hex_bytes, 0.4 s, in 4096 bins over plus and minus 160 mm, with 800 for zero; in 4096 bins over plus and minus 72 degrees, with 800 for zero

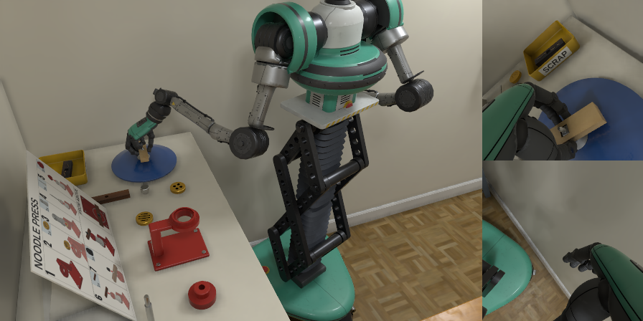R 358 890 1416, 27 91 -32, -59 42 69, 96, tips 15 -12 123, 21 106 124, 4 106 125, -13 107 122, -28 104 102. L -337 770 1135, 1 100 1, 95 -1 31, 26, tips 15 -25 124, 24 -66 125, 6 -66 125, -10 -43 55, -22 -42 51. Base. Camera 1711, 1 58 81, 100 -1 0

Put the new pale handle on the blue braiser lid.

8008008008008008000008008008008008008008008008008008008008008008007C07F864A8008007E98C080089780280376180280176080480381181B800800800800800800
